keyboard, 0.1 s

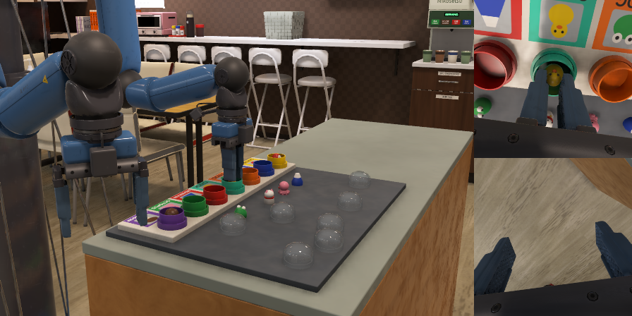R -189 287 701, 0 100 0, 93 0 38, 94. L -11 359 1152, 1 100 -1, 55 0 83, 17. Base. Camera 1226, 0 27 96, 100 1 0

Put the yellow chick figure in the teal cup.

L> z4
